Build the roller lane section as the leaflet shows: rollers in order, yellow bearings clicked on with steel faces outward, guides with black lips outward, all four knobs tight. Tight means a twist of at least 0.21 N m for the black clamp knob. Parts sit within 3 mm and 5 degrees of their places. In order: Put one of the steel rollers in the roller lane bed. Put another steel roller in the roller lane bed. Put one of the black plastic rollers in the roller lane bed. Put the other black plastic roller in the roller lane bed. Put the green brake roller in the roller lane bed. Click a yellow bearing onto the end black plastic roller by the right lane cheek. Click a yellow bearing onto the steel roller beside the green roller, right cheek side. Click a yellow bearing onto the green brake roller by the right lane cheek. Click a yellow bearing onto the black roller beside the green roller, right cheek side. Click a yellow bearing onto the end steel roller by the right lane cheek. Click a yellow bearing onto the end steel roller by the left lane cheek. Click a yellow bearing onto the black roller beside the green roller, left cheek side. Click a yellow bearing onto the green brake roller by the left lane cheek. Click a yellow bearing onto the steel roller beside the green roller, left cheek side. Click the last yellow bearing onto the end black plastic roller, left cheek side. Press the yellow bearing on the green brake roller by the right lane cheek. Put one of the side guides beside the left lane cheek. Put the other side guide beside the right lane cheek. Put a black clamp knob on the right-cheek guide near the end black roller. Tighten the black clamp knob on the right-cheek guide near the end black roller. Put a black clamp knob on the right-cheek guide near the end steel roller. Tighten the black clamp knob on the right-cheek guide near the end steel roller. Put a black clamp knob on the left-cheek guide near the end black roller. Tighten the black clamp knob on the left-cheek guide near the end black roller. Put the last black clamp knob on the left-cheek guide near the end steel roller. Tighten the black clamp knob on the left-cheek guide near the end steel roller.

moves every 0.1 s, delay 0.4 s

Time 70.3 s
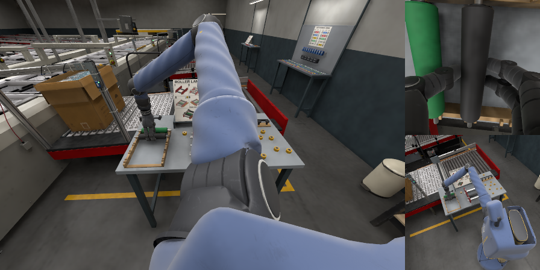C537 R409652450499600507507507400033t500473675i515529678m485529678e500508416 E426537

R539471507495500499500e521479490
R546481509495500499500e524486492
R551488510495500499500
R554494511494500499500
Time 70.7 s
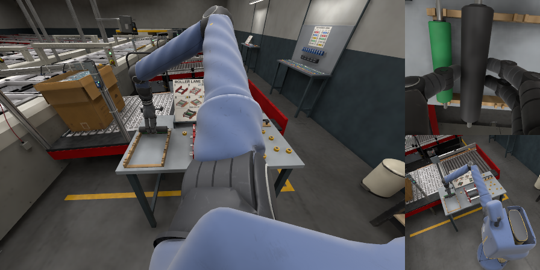C537 R415636452498600503507503400033t500473675i515528678m485528678e509502414 E426537

R555496511494500498500
R554497511494500498500
R553498510494500499500
R553498510494500499500
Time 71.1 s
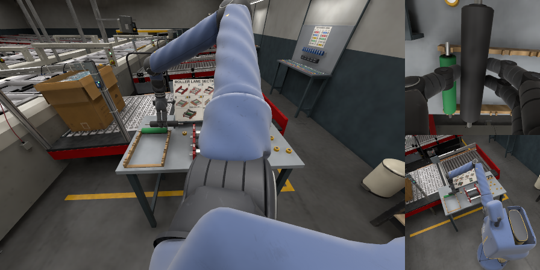C537 R435629456499600496507496400033t500473675i515528678m485528678e522496410 E426537

R555497511494500499500
R554497511494500499500
R554498510495500499500
R554498510495500498500
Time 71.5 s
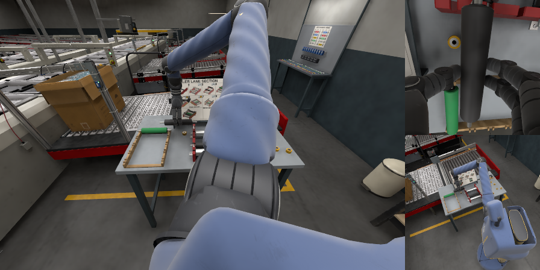C537 R457629461500599486507486401033t500473675i515528678m485528678e534495408 E426537

R554499511495500498500
R552504510495500499500
R549511509496500499500
R534517506497500499500
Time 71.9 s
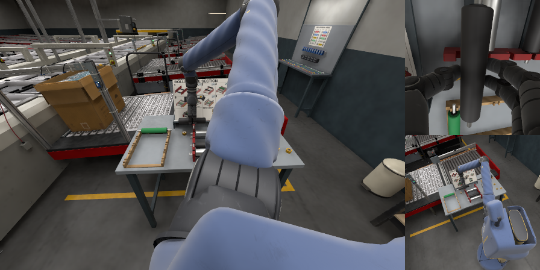C537 R480629467500598478507478403033t500473675i515528678m485528678e541493405 E426537

R516521502498500499500
R504515499
hold
hold
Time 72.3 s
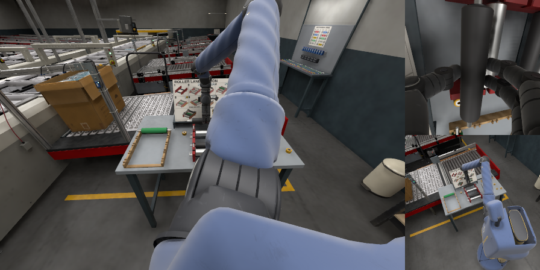C537 R501633471501596471506471405033t500473675i515528678m485528678e543493404 E426537

hold
R501498499
R501500499
R502501499
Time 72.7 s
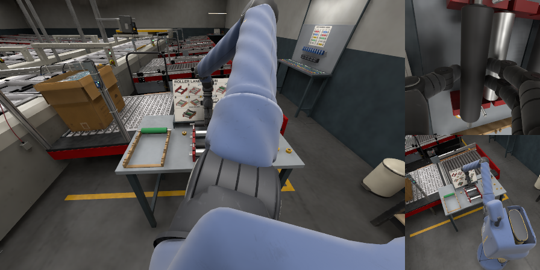C537 R503639472502595469506469405033t500473675i515528678m485528678e542497406 E426537

R502502499
R501502499
R500503498
R500503498
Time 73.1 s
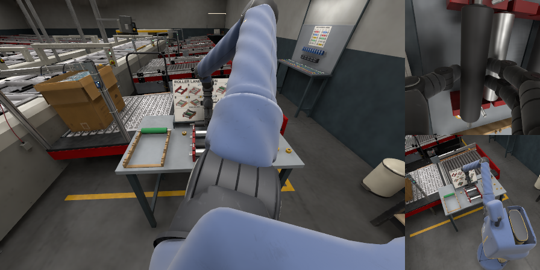C537 R503639472502595470506470405033t500473675i515528678m485528678e542497407 E426537

R501503499
R501503499
R501504499500500499500
R501505499
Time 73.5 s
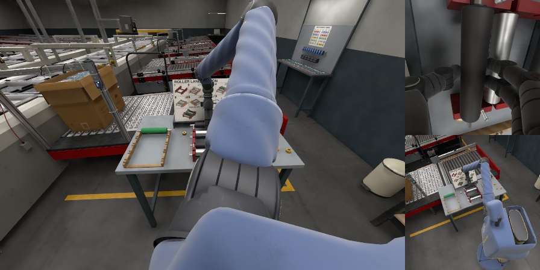C537 R503641472502595470506469405033t500473675i515528678m485528678e542498407 E426537

R500505499
R500505499
R501498499500500500500
hold
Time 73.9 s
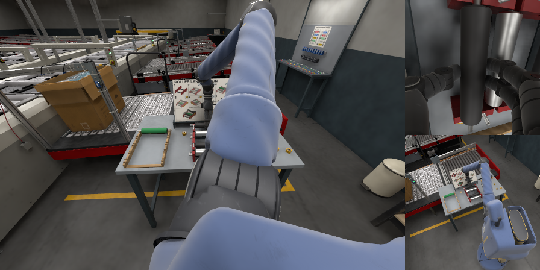C537 R504643472502595469506469405033t500473675i515528678m485528678e542500408 E426537

hold
hold
hold
hold
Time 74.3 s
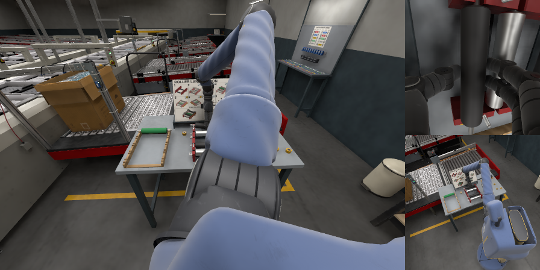C537 R504644472501595469507469405033t500473675i515528678m485529678e542501409 E426537

hold
R500497498
R500496498
R501495499500501498500
R502496498500501497500
hold
R501499498
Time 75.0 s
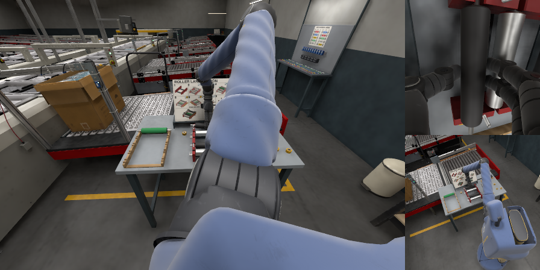C537 R504644472501595469507469405033t500473675i515528678m485529678e542500408 E426537

R501500499
R501502499
R501503499
R501503498
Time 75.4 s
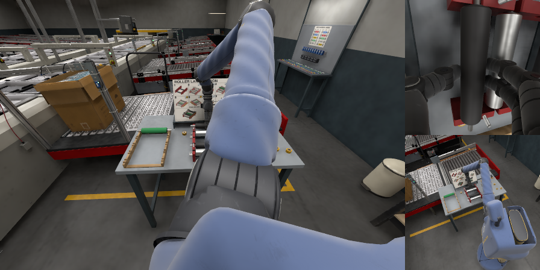C537 R504644472504595469506469405033t500473675i515528678m485528678e541500408 E426537

R501503498
R500503499
R500502499
hold
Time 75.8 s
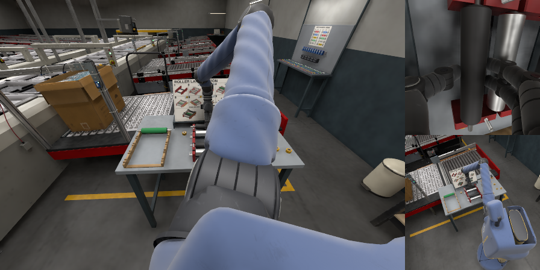C537 R504646472504595469505469405033t500473675i515528678m485528678e541501409 E426537

R501499498
hold
hold
Rt500515495i500486496m500486496
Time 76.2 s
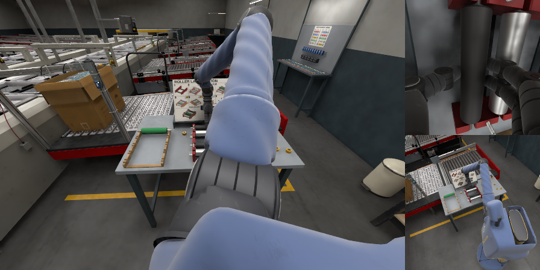C537 R504648472504595469505469405033t500473675i515528678m485528678e541502409 E426537

Rt500501500i500499500m500499500
Rt500499500i500501500m500501500
Rt500498500i500503500m500503500
Rt500497500i500503500m500504500
Ri500503500
hold
Rt500498500i500502500
hold
Rt500498501
hold
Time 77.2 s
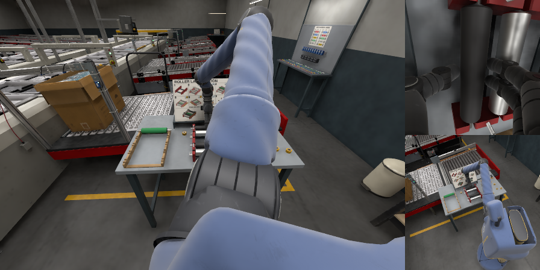C537 R504648472504595469505469405042t500468676i515532678m485533679e541503410 E426537

hold
R500487502
R498475506501500500500i500501500
R486463505503500500500t500499500
R472459501504500501500
R457467498505500501500
R446482496505500500500
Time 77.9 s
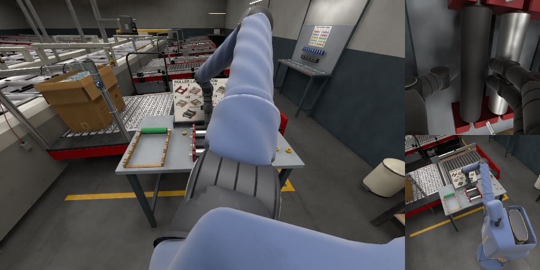C537 R504646472504595469505469405045t500466677i515533678m485533679e540502409 E426537

R440493496505500500500
R438497496505500501500
R439498495506500502500
R440498494507501501500
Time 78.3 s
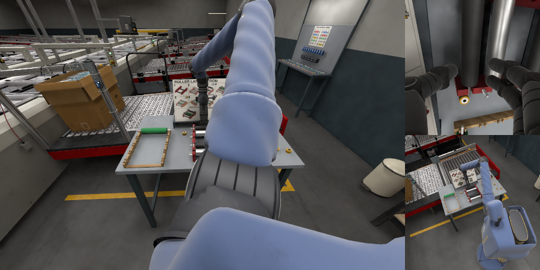C537 R493631474503597475506475403046t500465677i515534678m485533679e539494406 E426537

R439497494507501501500
R439497495506500502500
R439498495506500502500
R440498495507500502500
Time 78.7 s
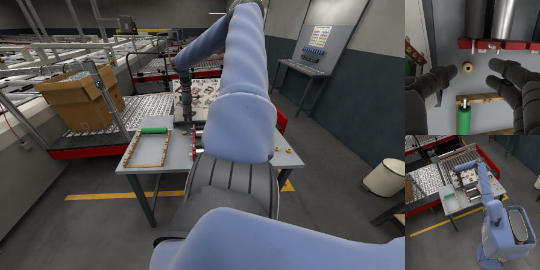C537 R470630473503598481506481402046t500465677i515534678m485533679e531496409 E426537

R441499496506500502500e456502503
R444501496505500502500
R458506496504500501500
R474510497503500502500
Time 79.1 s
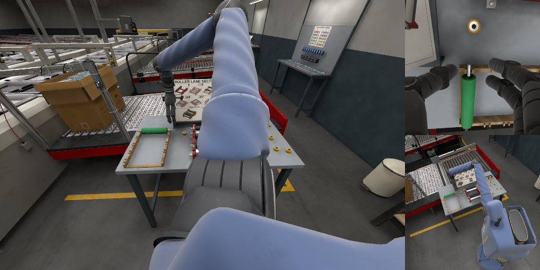C537 R439630471502600491506491401046t500465677i515534678m485533679e517498412 E426537

R489507499502500502500
hold
hold
hold
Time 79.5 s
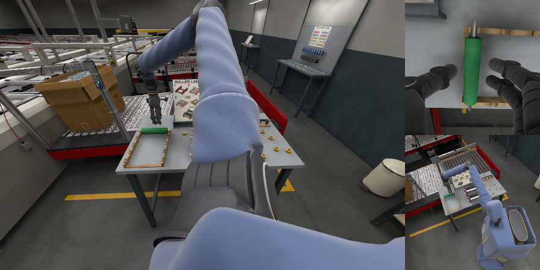C537 R417632469502600498506498400046t500465677i515534678m485533679e500498412 E426537

hold
hold
R494506498
R488515497500499500500
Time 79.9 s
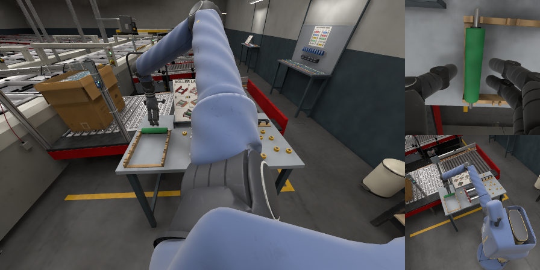C537 R413634469500600500506500400046t500465677i515534678m485533679e498499412 E426537

R487525497
R490528498501499501500
R495525498
R499519498
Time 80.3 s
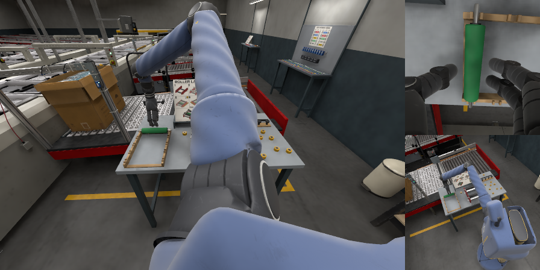C537 R411636469500600500506500400046t500465677i515534678m485533679e497500412 E426537

R501509498
hold
R501498499
R501499499500500500500t500505500i500495500m500495500
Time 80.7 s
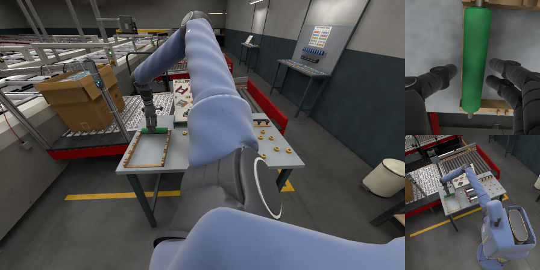C537 R408647468500600500507500400046t500465677i515534678m485533679e491506414 E426537

Rt500513500i500487500m500487500
hold
Rt500502499i500498499m500497499
Rt500509495i500492496m500491495
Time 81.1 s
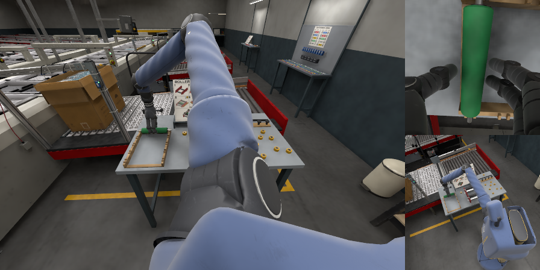C537 R407650468499600500507501400046t500465677i515534678m485533679e490507415 E426537

Rt500521490i500484493m500483492
Rt500527488i500479492m500478491
R501497499t500525489
Rt500527489i500477492m500476492
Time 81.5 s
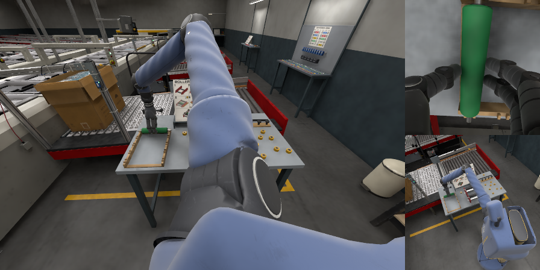C537 R407650468500600500507500400035t500471677i515529679m485529679e490507415 E426537

hold
Rt500526489
R501495499
R501485499
R502472497
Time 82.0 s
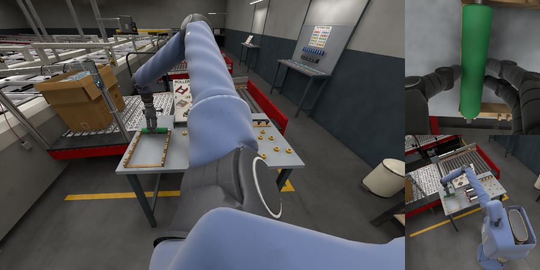C537 R407650468500600500507500400032t500474675i515528678m485528678e490507415 E426537

R507461489e517491498
R516459480e528492499
R526471477499500500500e533495500
R531485476e528491497
R536496478e522482492
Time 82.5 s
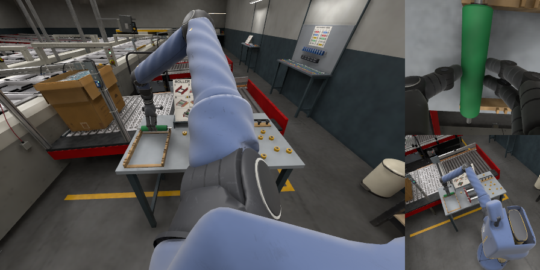C537 R408644467500600500507500400032t500473675i515528678m485528678e492505413 E426537

R542497481499500499500e517471486
R548495484e514465482
R552494485e518471483
R553495486499500500500e527482487
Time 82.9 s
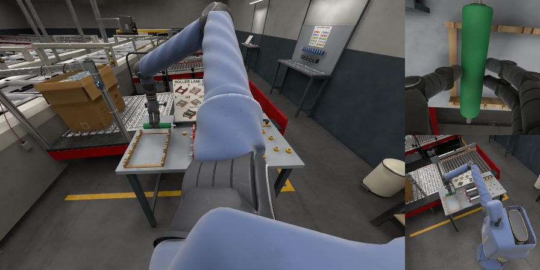C537 R419635459499600500507500400032t500474675i515528678m485528678e508500413 E426537

R553496487e532491490
R554496488499500499500e532491489
R554496488499500499500e530491488
R554496488499500499500e528489486
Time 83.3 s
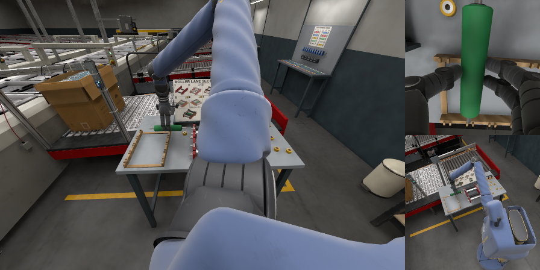C537 R440634453500600500507500400032t500473675i515528678m485528678e518486405 E426537

R555496487e525489485
R555496488e525488484
R554495488499500500500e525489483
R555496488e522490483
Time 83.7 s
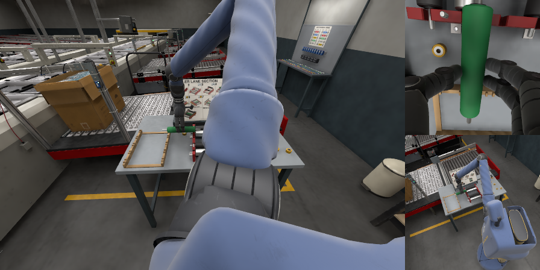C537 R460634449500600499507499400032t500473675i515528678m485528678e533480399 E426537

R555497488
R551498489
R536505492499500499500e518506497
R520511495e512515507
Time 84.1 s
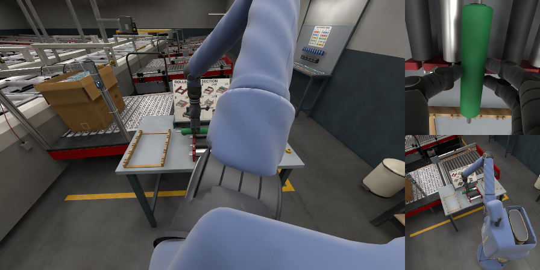C537 R486634444499600498507498400032t500473675i515528678m485528678e546473390 E426537

R508509498
hold
hold
hold
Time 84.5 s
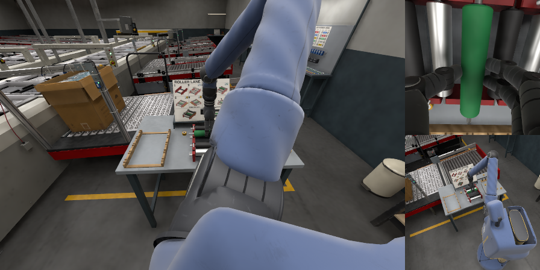C537 R504636441500600497507497400032t500473675i515528678m485528678e556470384 E426537

hold
hold
hold
R499497499
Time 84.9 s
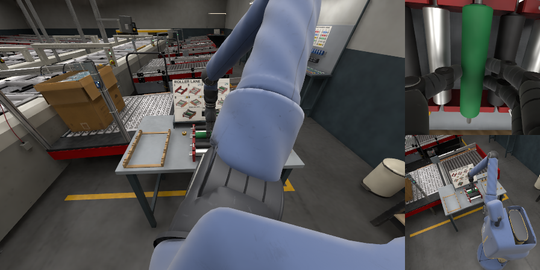C537 R506638440500600497507497400032t500473675i515528678m485528678e557471384 E426537

R498498498
R499500498
R500502499
R501503499
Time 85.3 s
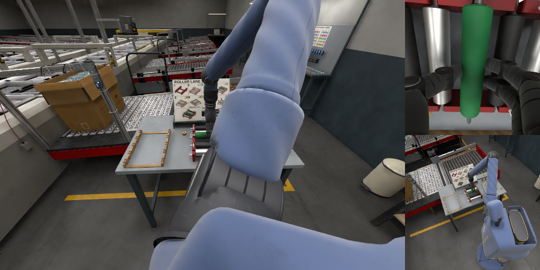C537 R505638441500600497507497400032t500473675i515528678m485528678e557472384 E426537

R501503499
R500503498
R500503498
R501503498
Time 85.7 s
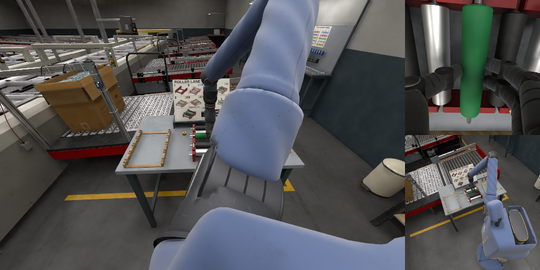C537 R505639441500600497507497400032t500473675i515528678m485528678e557472385 E426537

R501503499
R501503499
R500503499
R500502499
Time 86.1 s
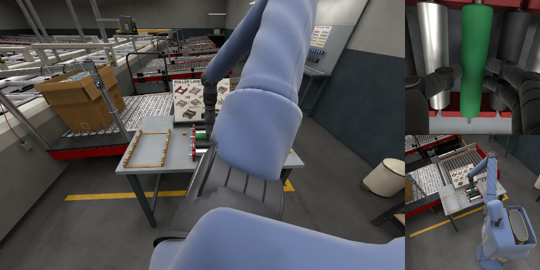C537 R505642441500600497507497400032t500473675i515528678m485528678e557474387 E426537

R501502499
R501502498
hold
hold
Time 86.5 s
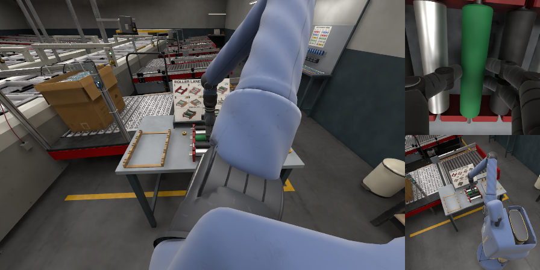C537 R505645441500600497507497400032t500473675i515528678m485528678e557476388 E426537

R500499499t500521492i500482494m500481494
Rt500508497i500493498m500493498
Rt500499500i500501500m500501500
Rt500498500i500502500m500502500
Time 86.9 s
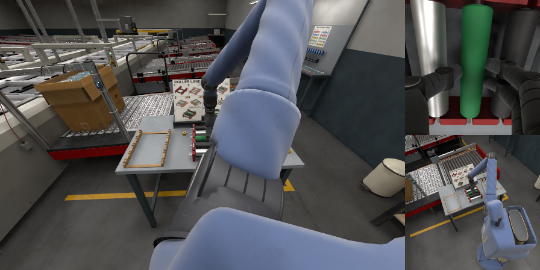C537 R505646441500600496507496400032t500473675i515528678m485528678e557477389 E426537

hold
hold
hold
R500486498t500498500i500502500m500502500
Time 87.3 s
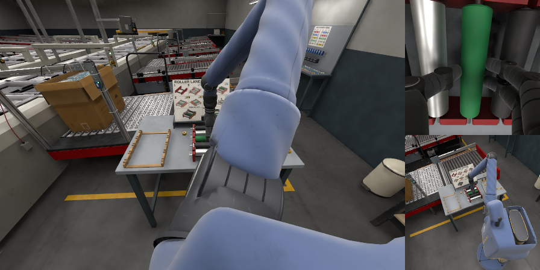C537 R505646441500600496507496400034t500472675i515528678m485528678e556477389 E426537

R504474499501499499500
R521471502502496495500t500498500m500502500
R541475505503494491500t500498501
R555485508503493488500t500498501
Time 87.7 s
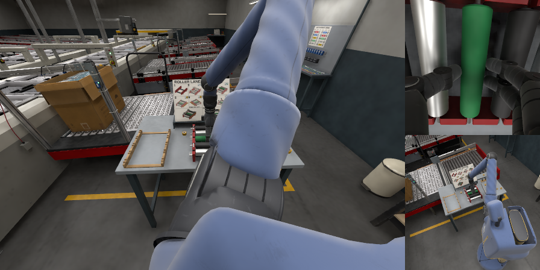C537 R505646441500600496507496400036t500471675i515530678m485530678e556477389 E426537

R562494509503492487500t500498501
R563499509503491486500
R564499508503490485500t500499500
R565499508503490484500
